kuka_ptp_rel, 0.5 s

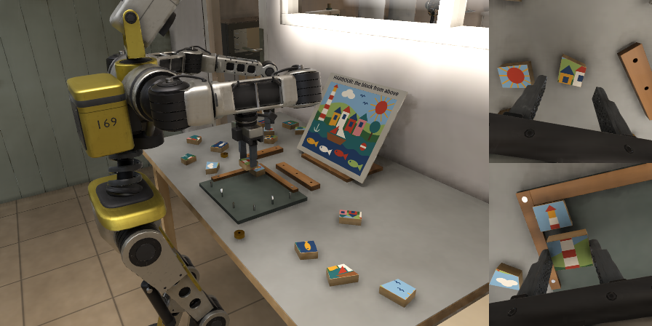R joints 91 14 -106 108 -94 75 92, 341 2 77, 0 -1 -100, 4 -100 1, 50. L joints 85 31 -98 56 92 -79 -19, 579 255 77, 0 0 -100, -70 -71 0, 63. Torso joints 430. Base. Camera -198 -1014 601, 42 81 -42, 88 -48 -5

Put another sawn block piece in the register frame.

R: PTP_REL {A1 -0.69, A2 -2.22, A3 -0.01, A4 -1.51, A5 -0.32, A6 -0.02, A7 0.85}
R: GRIP(48.0)
L: PTP_REL {A1 -0.04, A2 0.08, A3 0.02, A4 -0.03, A5 0.03, A6 0.05, A7 -0.11}
